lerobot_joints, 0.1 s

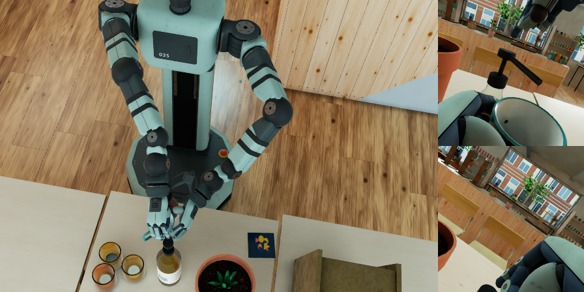R joints 107 -20 36 37 26 -2 0, 737 108 298, 36 30 -88, 93 -5 36, 0, tips 18 37 67, 15 38 104, 5 37 63, -8 34 56. L joints 93 33 45 85 -22 20 1, 657 73 190, 32 -88 -35, -93 -36 3, 76, tips 12 8 104, 17 -83 106, 3 -78 106, -11 -77 103. Torso joints 744. Camera 1346 271 1715, -55 -4 -83, -17 98 6
{"right_j1.pos": 107.4, "right_j2.pos": -20.2, "right_j3.pos": 35.5, "right_j4.pos": 36.5, "right_j5.pos": 26.1, "right_j6.pos": -2.1, "right_j7.pos": -0.4, "right_grip.pos": 0, "right_thumb_x.pos": 17.9, "right_thumb_y.pos": 36.9, "right_thumb_z.pos": 67.5, "right_index_x.pos": 15.0, "right_index_y.pos": 37.7, "right_index_z.pos": 103.7, "right_middle_x.pos": 5.1, "right_middle_y.pos": 36.9, "right_middle_z.pos": 62.5, "right_ring_x.pos": -8.5, "right_ring_y.pos": 34.1, "right_ring_z.pos": 55.7, "left_j1.pos": 92.7, "left_j2.pos": 32.5, "left_j3.pos": 45.3, "left_j4.pos": 85.2, "left_j5.pos": -22.4, "left_j6.pos": 20.3, "left_j7.pos": 1.3, "left_grip.pos": 94, "left_thumb_x.pos": 11.8, "left_thumb_y.pos": 7.6, "left_thumb_z.pos": 104.1, "left_index_x.pos": 16.9, "left_index_y.pos": -82.7, "left_index_z.pos": 106.0, "left_middle_x.pos": 3.0, "left_middle_y.pos": -78.4, "left_middle_z.pos": 105.7, "left_ring_x.pos": -11.0, "left_ring_y.pos": -77.4, "left_ring_z.pos": 102.7, "t1.pos": 744.5}

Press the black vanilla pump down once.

{"right_j1.pos": 107.5, "right_j2.pos": -20.3, "right_j3.pos": 35.6, "right_j4.pos": 36.5, "right_j5.pos": 26.2, "right_j6.pos": -2.1, "right_j7.pos": -0.3, "right_grip.pos": 0, "right_thumb_x.pos": 18.1, "right_thumb_y.pos": 37.1, "right_thumb_z.pos": 67.7, "right_index_x.pos": 14.8, "right_index_y.pos": 38.8, "right_index_z.pos": 103.8, "right_middle_x.pos": 5.1, "right_middle_y.pos": 36.9, "right_middle_z.pos": 62.4, "right_ring_x.pos": -8.5, "right_ring_y.pos": 34.1, "right_ring_z.pos": 55.6, "left_j1.pos": 92.9, "left_j2.pos": 32.8, "left_j3.pos": 45.2, "left_j4.pos": 85.3, "left_j5.pos": -22.4, "left_j6.pos": 20.2, "left_j7.pos": 1.3, "left_grip.pos": 74, "left_thumb_x.pos": 12.0, "left_thumb_y.pos": -10.6, "left_thumb_z.pos": 107.2, "left_index_x.pos": 17.0, "left_index_y.pos": -77.5, "left_index_z.pos": 107.1, "left_middle_x.pos": 3.3, "left_middle_y.pos": -67.9, "left_middle_z.pos": 104.3, "left_ring_x.pos": -10.9, "left_ring_y.pos": -75.1, "left_ring_z.pos": 102.8, "t1.pos": 744.6}
